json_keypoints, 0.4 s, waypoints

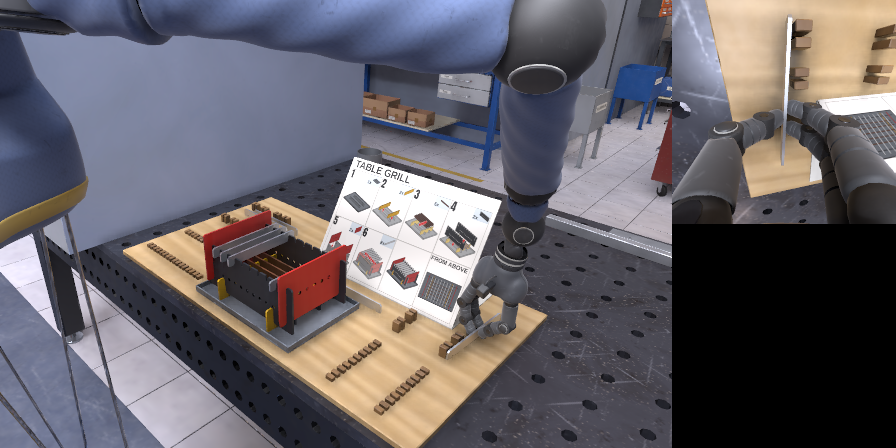R 574 -758 48, 8 17 -98, 42 89 19, 0, tips 0 -10 176, 15 11 178, -15 12 178. Base. Camera -388 -810 725, 83 34 -44, 38 -92 2
{"arm": {"points": [563.8, -778.3, 165.8, 569.7, -766.5, 46.1, 578.0, -748.7, 49.9], "thumb": [0.0, -10.4, 176.3], "index": [15.2, 10.9, 178.1], "middle": [-15.2, 11.5, 177.8]}, "base": [0.0, 0.0, 0.000]}

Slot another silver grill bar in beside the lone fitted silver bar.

{"arm": {"points": [551.8, -764.8, 222.4, 557.6, -752.6, 102.8, 565.9, -734.8, 106.7], "thumb": [0.0, 0.3, 171.8], "index": [15.2, 0.9, 174.1], "middle": [-15.2, 4.4, 174.8]}}
